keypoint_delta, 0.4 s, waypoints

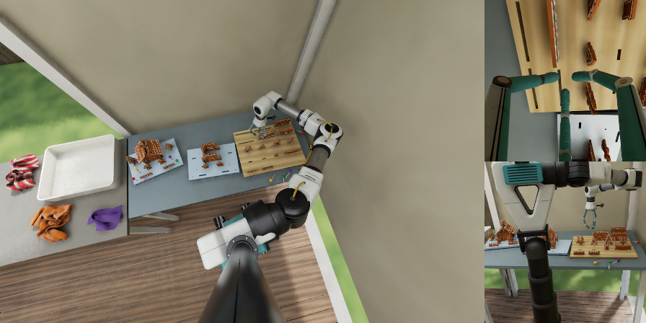R 104 1057 605, 1 100 1, -34 1 -94, 23, tips 0 -18 199, 16 9 199, -16 9 199. Base. Camera 1185, 0 93 36, 100 0 0

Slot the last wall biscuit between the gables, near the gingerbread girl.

R654506550482501498517500502t500500500i500500500m500500499 B500500500
